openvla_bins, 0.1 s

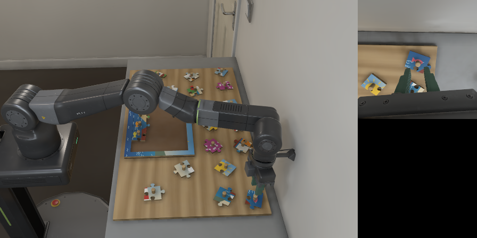R 244 212 1091, 2 74 68, 14 67 -73, 27. Base. Camera 975, -1 -74 -67

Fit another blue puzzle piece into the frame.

128 132 132 128 128 128 62 128 128 128
